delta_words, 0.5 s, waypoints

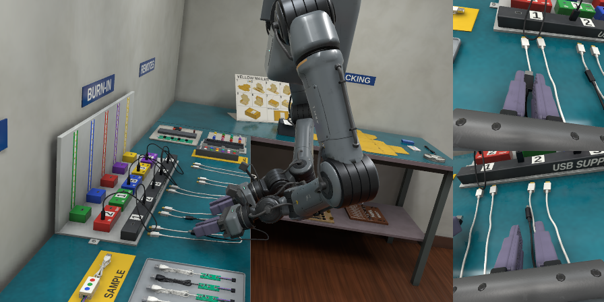R 45 565 1211, -86 50 -6, -7 0 100, 21. L 9 569 1071, -85 50 16, 19 0 98, 15. Base. Camera 605, 4 30 95, 99 -14 0

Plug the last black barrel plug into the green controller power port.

R left 59 down 17 near 6 tipaway 0 L left 1 tipaway 0 close 15 B500500500
